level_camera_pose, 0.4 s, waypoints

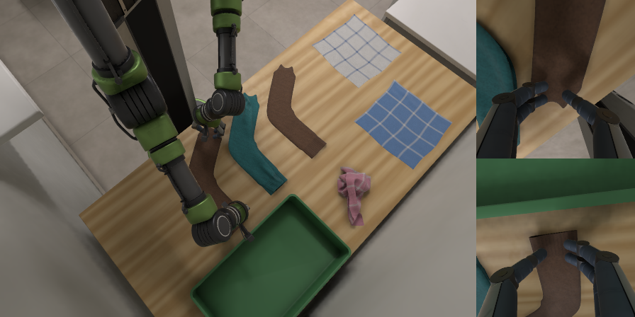R -8 939 118, -1 100 0, -74 0 -67, 26, tips 0 -22 145, 12 21 147, -12 21 147. L -94 940 428, 0 100 0, -99 0 16, 21, tips 0 18 144, 12 -19 146, -12 -19 146. Base. Camera 1750, 1 94 33, 100 -1 0
R498735280499600500426500433026t500500500i500500500m500500500 L476735357500600500401500516021t500500500i500500500m500500500 B500500500

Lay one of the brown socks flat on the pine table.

R498737280499600500426500433026 L476738357500600500401500515026t500504501i500499501m500499501
